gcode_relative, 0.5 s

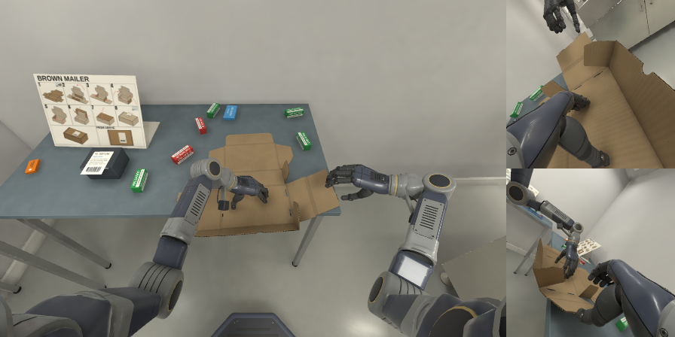R 487 -261 133, 22 54 -81, 30 76 58, 58, tips 15 10 124, 21 83 125, 4 83 125, -12 84 122, -27 86 109. L 512 14 15, 2 -2 -100, -24 97 -2, 96, tips 16 10 123, 21 -106 124, 4 -108 125, -13 -107 122, -28 -104 102. Base. Head 0 50. Camera 109 0 690, 64 0 -77, 0 -100 0

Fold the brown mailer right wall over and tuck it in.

T1 G91 G1 X0.0 Y0.0 Z0.0 A0.0 B0.0 C0.0 S58.1
T2 G91 G1 X0.0 Y0.0 Z0.0 A0.0 B0.0 C0.0 S86.2
T2 M100 (thumb) -1.5 0.6 -1.0
T2 M100 (middle) 0.4 3.8 0.5
